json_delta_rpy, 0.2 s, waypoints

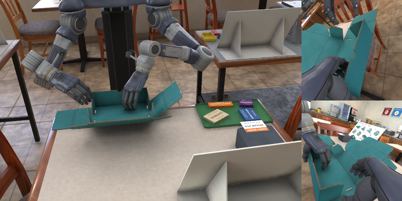R 512 -144 848, -5 49 -87, 71 63 31, 60, tips 15 9 124, 21 84 125, 4 84 125, -13 85 122, -28 87 109. L 459 48 774, -3 5 -100, -70 71 5, 73, tips 15 -3 125, 19 -94 125, 4 -86 125, -12 -83 122, -28 -85 109. Base. Camera 1588 31 1428, -86 7 -50, 10 99 -4

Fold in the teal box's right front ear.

{"right": {"position": {"x": 17.8, "y": -3.1, "z": -4.4}, "rotation": {"roll": 1.9, "pitch": -3.3, "yaw": 7.9}, "thumb": {"thumb_x": 0.4, "thumb_y": -0.3, "thumb_z": -0.1}, "index": {"index_x": 0.0, "index_y": -0.4, "index_z": 0.5}, "middle": {"middle_x": 0.0, "middle_y": 0.6, "middle_z": -0.1}, "ring": {"ring_x": 0.2, "ring_y": -0.5, "ring_z": -0.4}, "little": {"little_x": -0.1, "little_y": 0.1, "little_z": 0.1}}, "left": {"position": {"x": -2.8, "y": 2.1, "z": -11.0}, "rotation": {"roll": 1.7, "pitch": 2.4, "yaw": -0.4}, "grip": 0.72, "thumb": {"thumb_x": -0.9, "thumb_y": -0.6, "thumb_z": 0.1}, "index": {"index_x": 1.9, "index_y": 5.6, "index_z": 1.0}, "middle": {"middle_x": -0.3, "middle_y": 0.7, "middle_z": 0.7}, "ring": {"ring_x": 0.0, "ring_y": 0.2, "ring_z": 0.0}, "little": {"little_x": 0.0, "little_y": -0.1, "little_z": 0.0}}}
